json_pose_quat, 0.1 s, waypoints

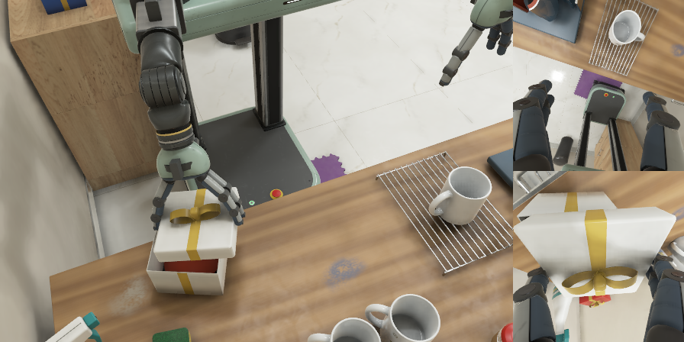R 637 -284 155, 48 -3 -88, 36 92 16, 126, tips 0 -76 144, 12 77 145, -12 76 145. L 597 279 300, 0 0 -100, 27 -96 0, 126, tips 0 75 145, 12 -74 147, -12 -74 147. Camera 1085 -315 838, -59 19 -79, 36 93 -4
{"right": {"position": [0.637, -0.284, 0.155], "rotation": [0.244, 0.197, 0.949, 0.033], "gripper": 0.126, "thumb": [0.000, -0.076, 0.144], "index": [0.012, 0.077, 0.145], "middle": [-0.012, 0.076, 0.145]}, "left": {"position": [0.597, 0.279, 0.300], "rotation": [0.001, -0.991, -0.137, -0.002], "gripper": 0.126, "thumb": [0.000, 0.075, 0.145], "index": [0.012, -0.074, 0.147], "middle": [-0.012, -0.074, 0.147]}}

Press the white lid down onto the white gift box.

{"right": {"position": [0.627, -0.307, 0.153], "rotation": [0.243, 0.197, 0.949, 0.031], "gripper": 0.120, "thumb": [0.000, -0.060, 0.149], "index": [0.012, 0.064, 0.149], "middle": [-0.012, 0.060, 0.150]}, "left": {"position": [0.597, 0.278, 0.300]}}
